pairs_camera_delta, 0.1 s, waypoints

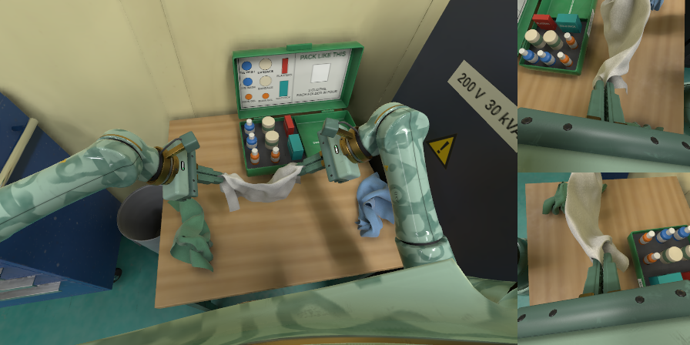R 98 -7 545, -67 33 67, -14 -94 32, 2. L -96 12 535, 61 16 78, 14 94 -31, 2. Base. Head -11 56. Camera 660, 0 -56 -83

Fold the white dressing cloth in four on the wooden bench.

R: position x=+0 y=+0 z=+1 rotation rx=-0.1 ry=-0.1 rz=+0.0 grip=+2 | L: position x=+0 y=-1 z=+0 rotation rx=+0.1 ry=-0.1 rz=-0.3 grip=-2 | base forward=+0 left=+0 turn_left=+0.0 | head pan=+1.0 tilt=-0.1
